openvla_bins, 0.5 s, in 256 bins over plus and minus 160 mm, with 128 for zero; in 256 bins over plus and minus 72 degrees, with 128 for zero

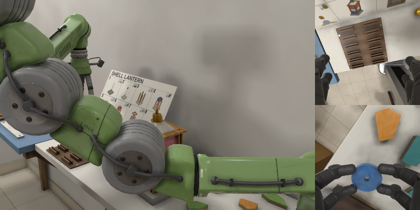R 267 357 606, -1 95 31, 14 -30 94, 32, tips 19 -25 130, 18 23 130, -18 22 131, -18 -25 130. L -279 -26 1185, -1 95 30, 46 28 -84, 126, tips 18 74 147, 18 -74 147, -18 -74 147, -18 74 147. Base. Camera 561, 1 -95 -30

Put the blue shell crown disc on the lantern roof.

85 65 180 128 128 128 34 128 128 127 128 127 128 128 127 127 128 129 127 128 128 128 128 128 128 255 128 128 128 128 128 128 128 128 128 128 128 128 128 128 128
